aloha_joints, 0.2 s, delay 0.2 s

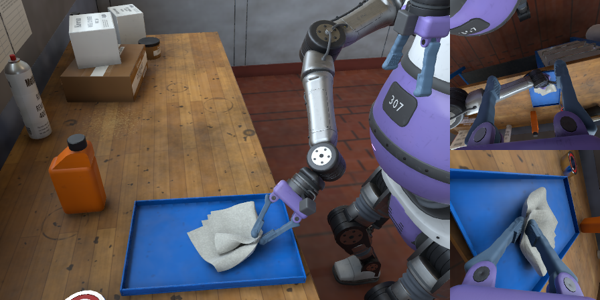R joints 80 -23 -120 56 -144 48 56, 560 227 34, 72 31 -63, 66 -58 47, 3. L joints 116 40 -77 130 -55 98 -85, 274 141 341, 0 0 -100, 0 100 0, 100. Torso joints 233. Camera 709 722 645, -12 -79 -60, -99 15 0
[2.024, 0.693, -1.340, 2.269, -0.963, 1.719, -1.476, 1.00, 1.390, -0.399, -2.096, 0.980, -2.515, 0.843, 0.986, 0.03, 0.233]

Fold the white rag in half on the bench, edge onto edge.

[2.024, 0.693, -1.340, 2.269, -0.962, 1.719, -1.476, 1.00, 1.483, -0.338, -1.948, 1.046, -2.299, 0.891, 0.900, 0.00, 0.233]
